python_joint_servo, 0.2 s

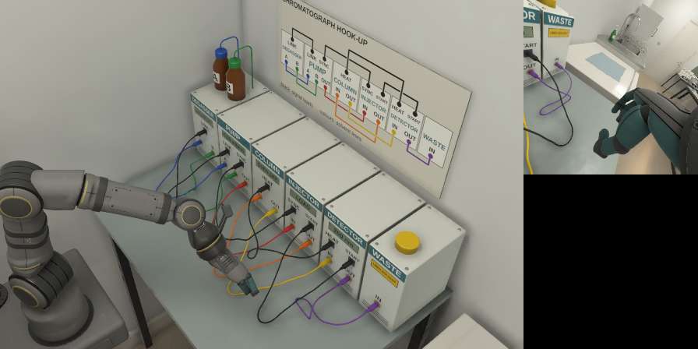R joints 60 0 30 116 138 -39 -88, 405 -270 181, 25 0 -97, 1 -100 0, 21, tips 14 16 91, 14 63 92, 5 36 62. Torso joints 536. Base. Camera 20 -854 1163, 44 59 -68, 79 -61 -1
arm.servo_j([1.045, 0.007, 0.524, 2.030, 2.413, -0.688, -1.535])
arm.gripper.move(0.021)
arm.move_thumb(0.014, 0.016, 0.091)
arm.move_index(0.014, 0.063, 0.092)
arm.move_middle(0.005, 0.036, 0.062)
torso.move(0.536)
base.move(0.000, 0.000, 0.000)

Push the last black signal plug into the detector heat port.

finish()
